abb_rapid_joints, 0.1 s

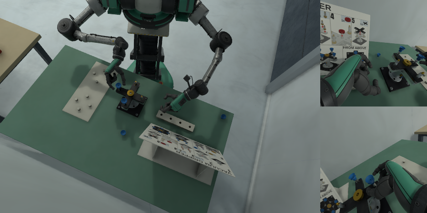R joints 67 51 -69 133 6 -92 151, 539 -127 166, 76 42 -49, 49 -87 1, 29, tips 16 17 124, 15 76 125, 7 45 68, -10 40 60, -21 39 54. L joints 76 49 -67 80 118 -48 10, 602 110 125, -25 -73 -64, -95 33 0, 24, tips 16 -20 107, 17 -74 107, 7 -44 74, -9 -40 66, -21 -39 59. Torso joints 232. Base. Camera 983 50 1004, -38 5 -92, -4 100 8
T_ROB_R: MoveAbsJ [67.0,51.2,-69.2,132.8,6.1,-92.1,151.4], vmax, fine, tool0;
T_ROB_R: g_MoveTo 28.6;
T_ROB_R: Set_thumb [15.7,16.8,124.4];
T_ROB_R: Set_index [15.5,76.3,125.2];
T_ROB_R: Set_middle [6.6,44.5,68.0];
T_ROB_R: Set_ring [-9.6,40.2,60.4];
T_ROB_R: Set_little [-21.4,39.5,54.4];
T_ROB_L: MoveAbsJ [75.8,48.8,-67.2,80.0,118.5,-48.4,10.4], vmax, fine, tool0;
T_ROB_L: g_MoveTo 24.0;
T_ROB_L: Set_thumb [16.1,-19.8,106.6];
T_ROB_L: Set_index [16.6,-73.8,107.2];
T_ROB_L: Set_middle [6.5,-43.8,73.9];
T_ROB_L: Set_ring [-9.5,-40.0,66.1];
T_ROB_L: Set_little [-21.0,-39.2,59.4];
Set_torso [231.6];
Set_base [0.0,0.0,0.0];

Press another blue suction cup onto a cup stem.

T_ROB_R: MoveAbsJ [66.9,51.4,-69.1,133.0,6.2,-92.2,151.4], vmax, fine, tool0;
T_ROB_R: g_MoveTo 27.8;
T_ROB_R: Set_thumb [15.3,17.3,124.7];
T_ROB_R: Set_index [15.0,76.3,125.2];
T_ROB_R: Set_middle [6.6,43.5,73.0];
T_ROB_R: Set_ring [-9.7,40.4,62.8];
T_ROB_R: Set_little [-21.7,39.1,56.6];
T_ROB_L: MoveAbsJ [75.7,48.8,-67.2,80.0,118.5,-48.4,10.4], vmax, fine, tool0;
T_ROB_L: Set_thumb [16.8,-19.0,106.3];
T_ROB_L: Set_middle [6.5,-43.9,73.7];
T_ROB_L: Set_ring [-9.5,-40.3,65.2];
T_ROB_L: Set_little [-20.8,-39.2,59.5];
Set_base [-0.1,0.1,0.0];
